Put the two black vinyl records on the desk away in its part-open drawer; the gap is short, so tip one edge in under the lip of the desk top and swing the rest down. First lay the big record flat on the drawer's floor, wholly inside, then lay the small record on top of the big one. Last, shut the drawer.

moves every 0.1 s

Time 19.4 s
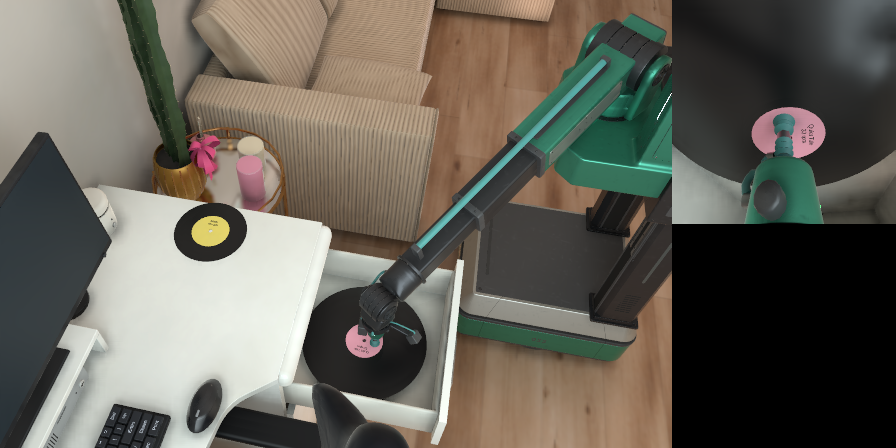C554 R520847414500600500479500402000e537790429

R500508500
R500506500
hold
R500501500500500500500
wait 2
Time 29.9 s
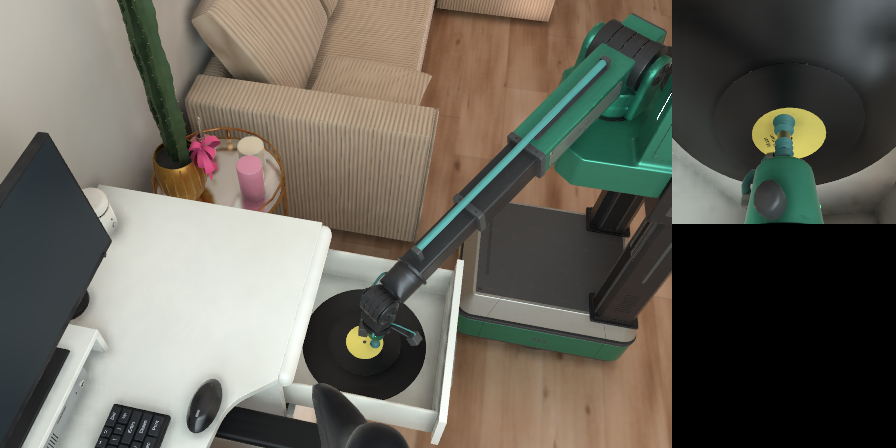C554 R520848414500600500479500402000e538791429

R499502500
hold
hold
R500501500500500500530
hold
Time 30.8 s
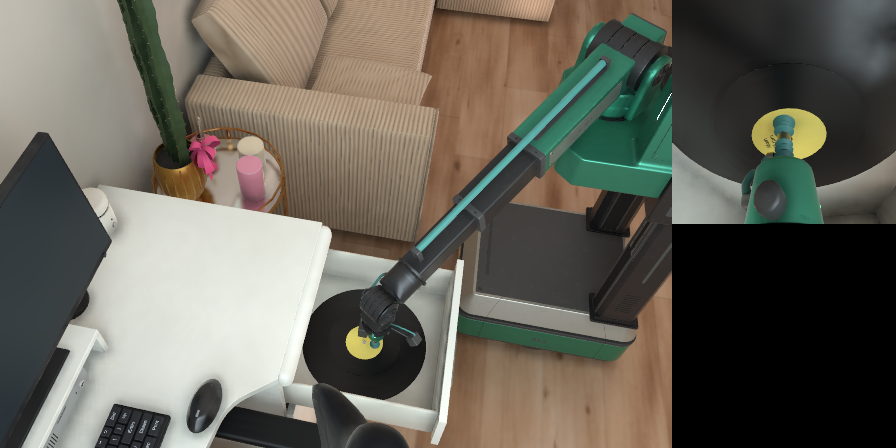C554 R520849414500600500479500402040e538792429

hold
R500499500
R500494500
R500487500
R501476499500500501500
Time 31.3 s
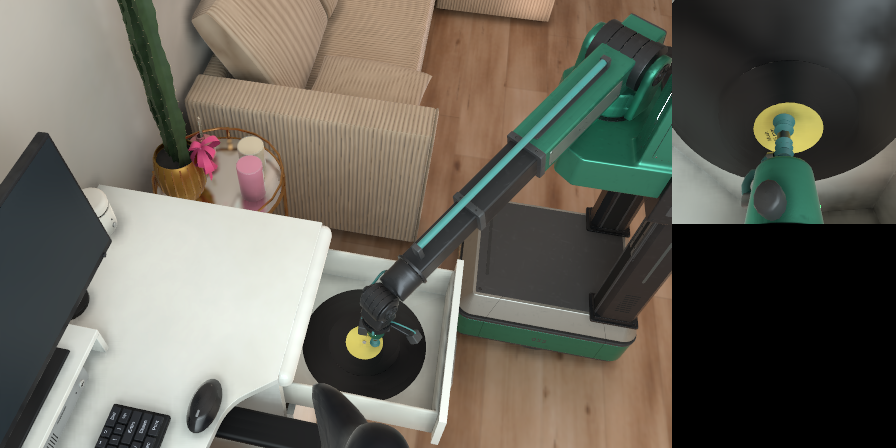C554 R520845414500600500479500402040e538789429

R502465498501500502500
R504456497501500504500
R506450495501500507500
R510449492502500509500
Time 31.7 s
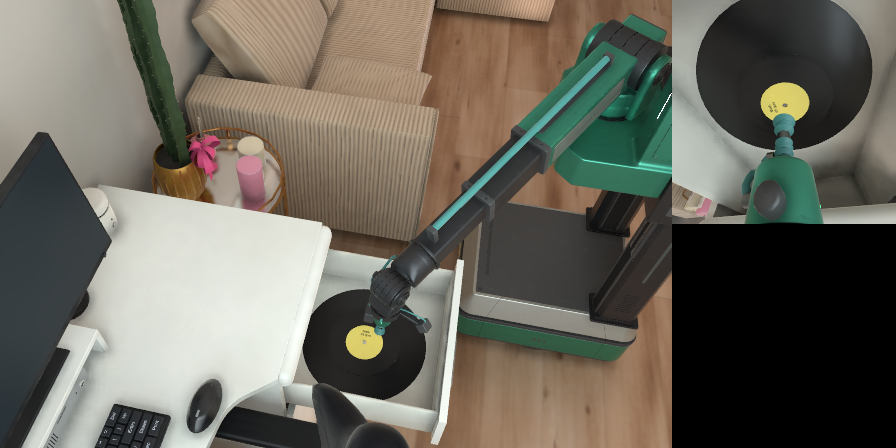C554 R521828413494600501479500402040e542773428

R514450488503500511500
R521457484503500514500
R529467479503500516500
R537476474504500517500
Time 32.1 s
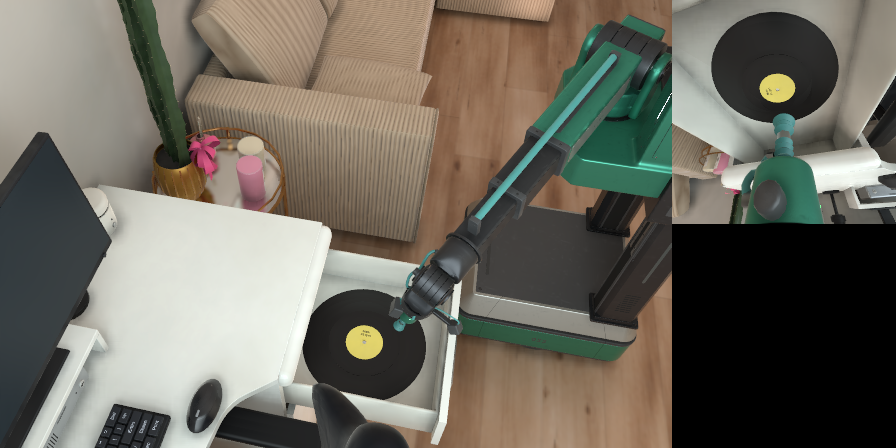C554 R531809406474596505479500402040e560758421

R541485472504500517500
R544492471503500517500
R544498472503500516500
R542504472504500516500
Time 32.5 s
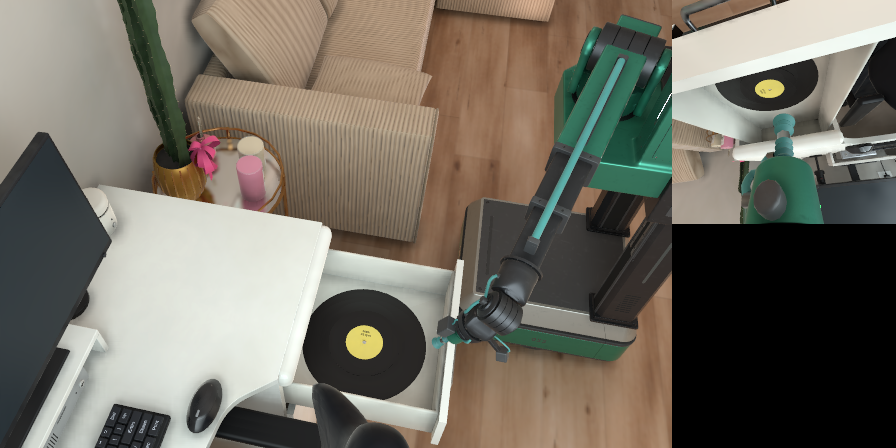C554 R552805392448585511479500402040e586758409

R539511473504500517500
R532519477504500517500
R525528482504500517500
R515532488503500516500
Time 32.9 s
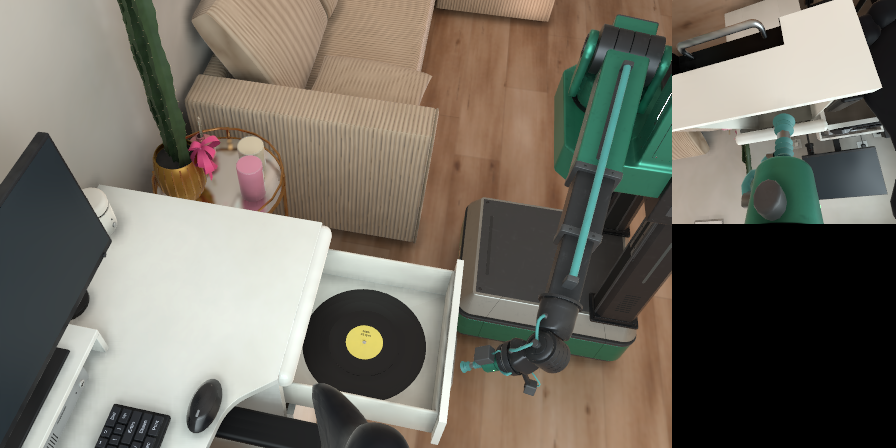C554 R565815382428568516479500402040e606772398

R507532493502500513500
R501527497502500509500
R498518499501500505500
R499511500501500503500
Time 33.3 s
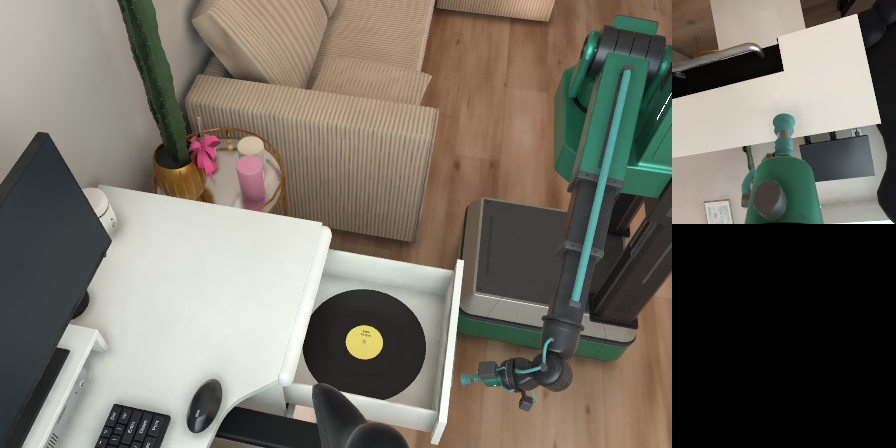C554 R565825381420558517479500402040e611787395

hold
hold
hold
R494500502
R488500503
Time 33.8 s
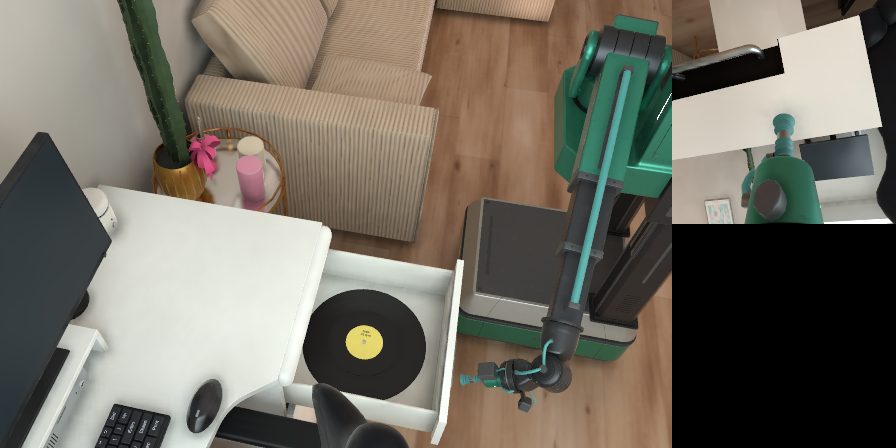C554 R564825382420557518479500402040e611789395

R486500503
R484500504
R480499505
R475499505
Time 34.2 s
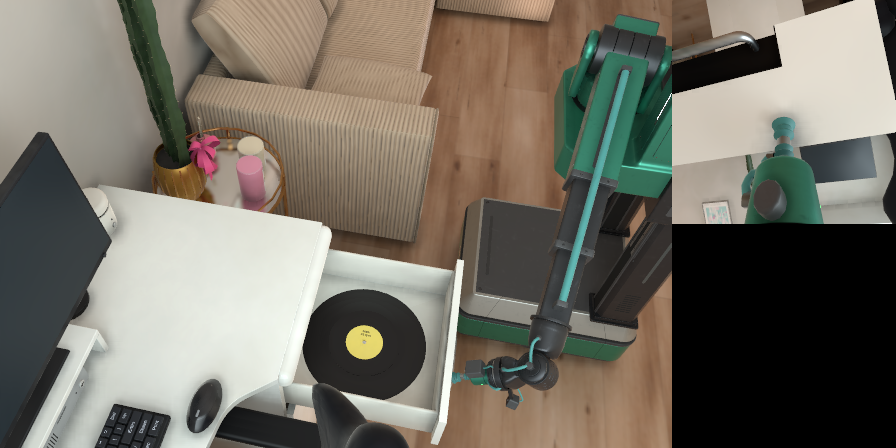C554 R558825383420557518479500402040e605788396

R465500508
R456501510
R449500512
R446500513
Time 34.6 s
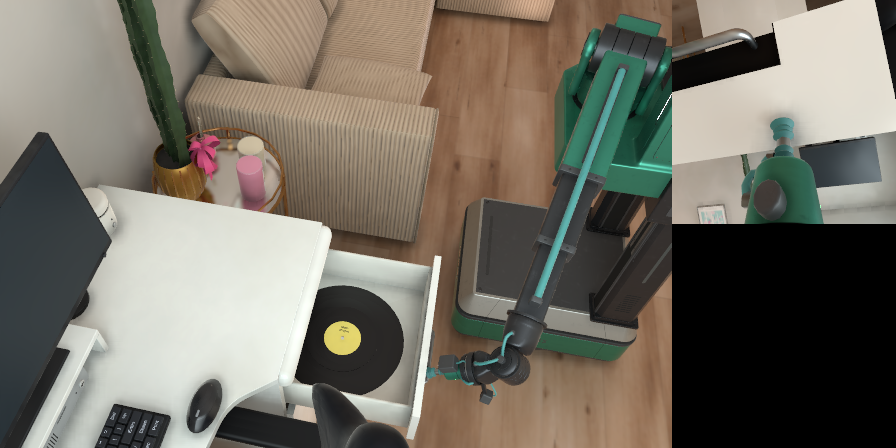C554 R542825386420557518479500402040e591789398

R447501512
R448500512
R448500512
R448501511
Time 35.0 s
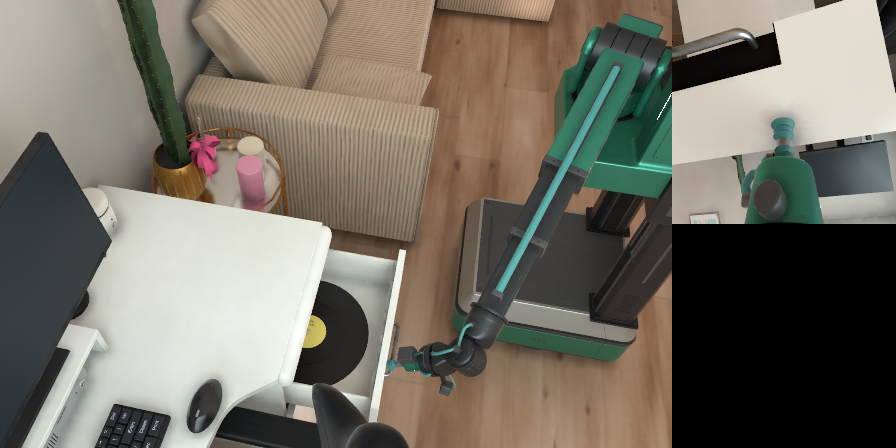C554 R521825391420557518479500402040e573789402

R447501512
R446501512
R446501512
R448501512
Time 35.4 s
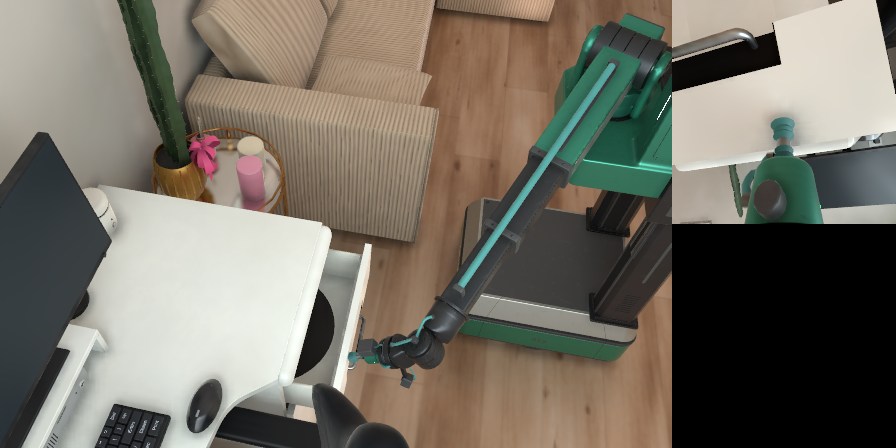C554 R500825395420557518479500402040e554789405

R452501511
R456500510
R465500508
R472500506
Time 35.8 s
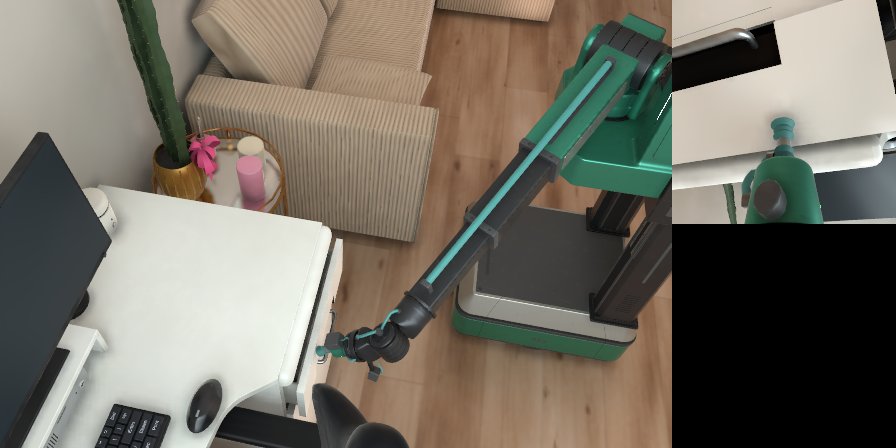C554 R485825399420557518479500402040e539790408

R479501505
R484501504
R489501503
R490500502
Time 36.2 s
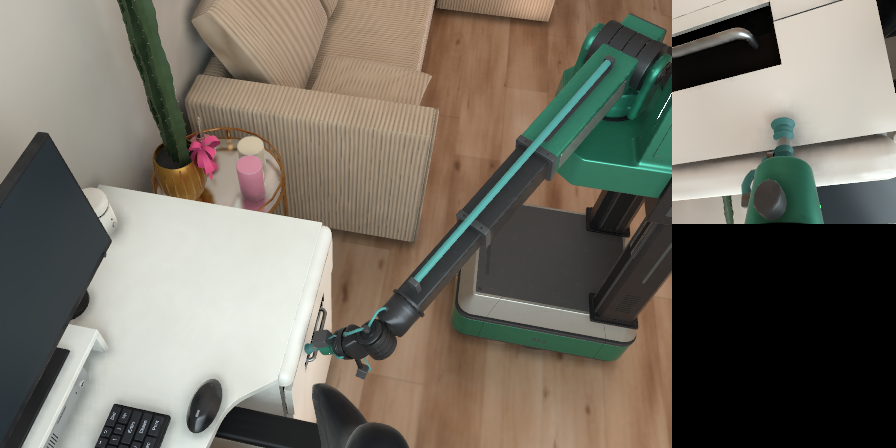C554 R478825400420557518479500402040e534790409

R491501502
R491501502
hold
hold
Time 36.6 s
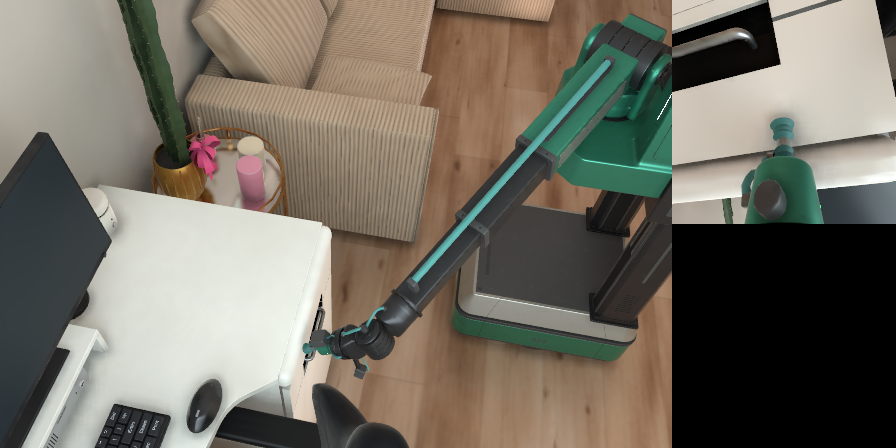C554 R478825400420557517479500402040e533790408

R499500500
R506500500
R518499497
R528497494
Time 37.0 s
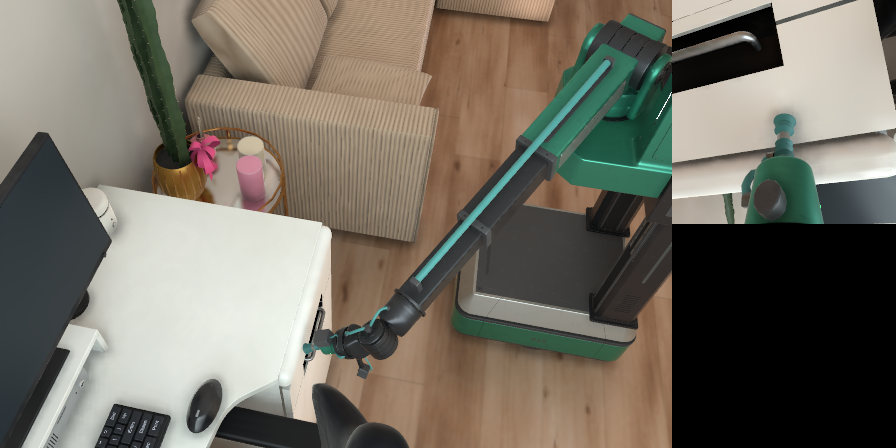C554 R481825400420557518478500402040e536789408

R536493491
R540489490
R535487491
R529488493
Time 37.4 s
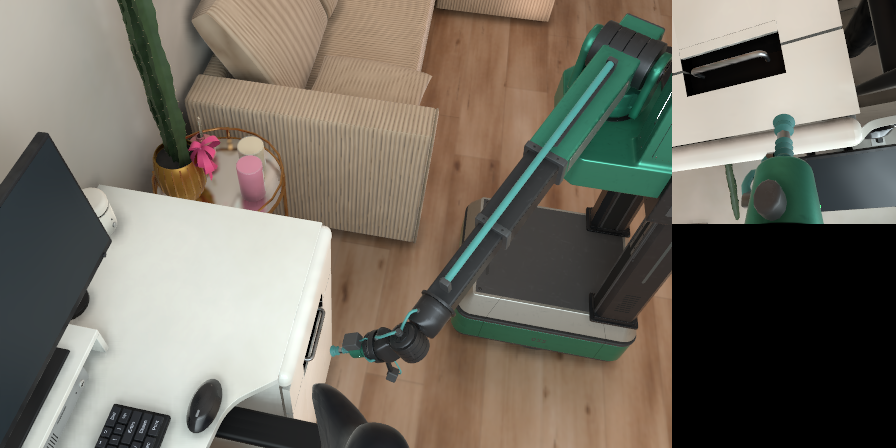C554 R496821396420557518479500402040e551785406

R519491496
R512494498
R504497500
hold
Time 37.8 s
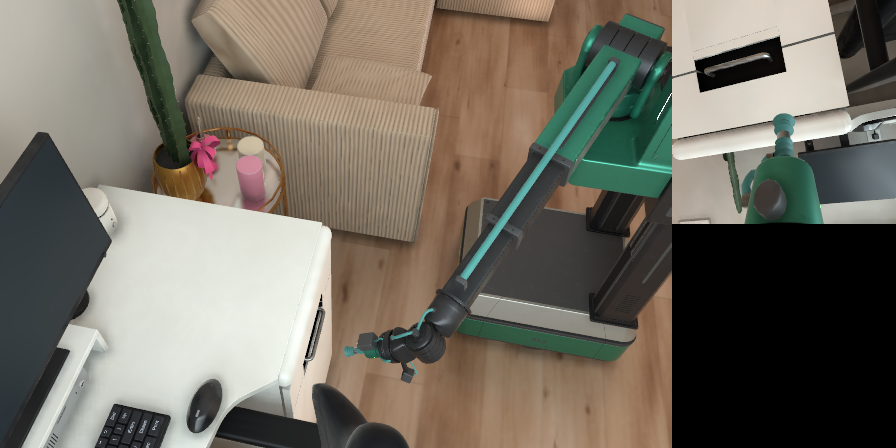C554 R503818395420557518479500402040e556783405

hold
hold
R500499500
hold
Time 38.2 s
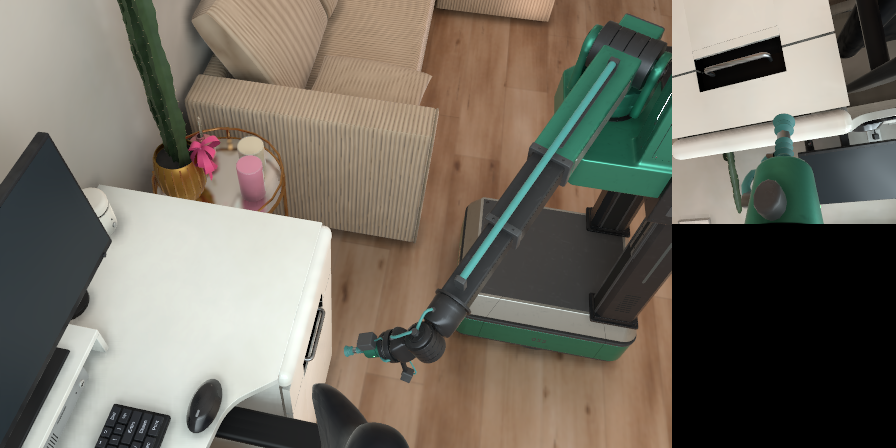C554 R502818395420557518479500402040e556783405

hold
hold
hold
hold
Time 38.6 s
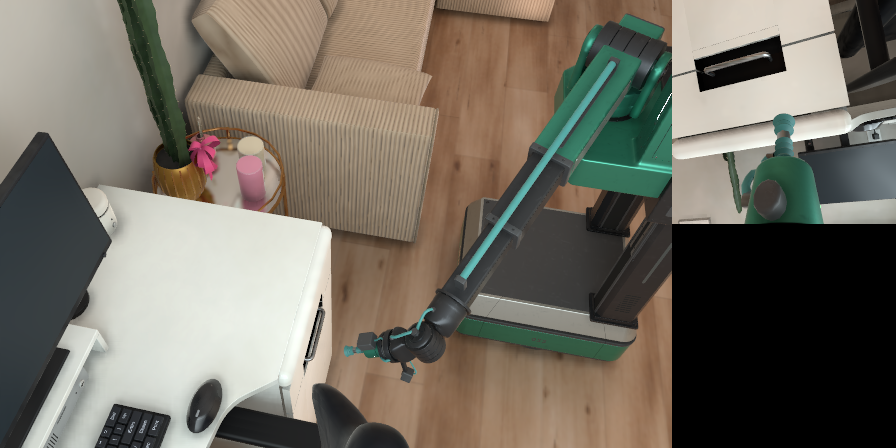C554 R502818395420557518479500402040e556783405

done
